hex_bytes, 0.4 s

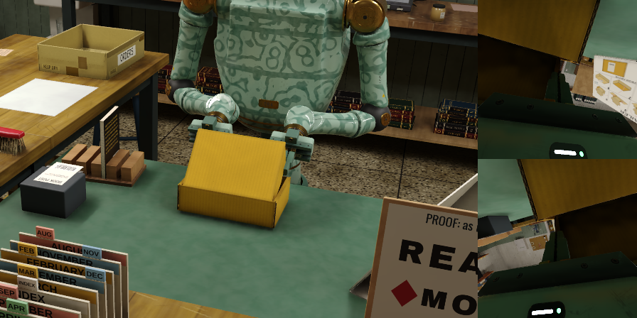R -65 730 1624, -28 27 -92, 95 -4 -30, 2. L 151 730 1564, -24 26 -94, 97 5 -24, 2. Base. Camera 839, 2 41 91, 100 -5 0

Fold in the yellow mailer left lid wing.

84F7FD7F67EC75B80FFFE84E7F47FC810777801FFF800800800
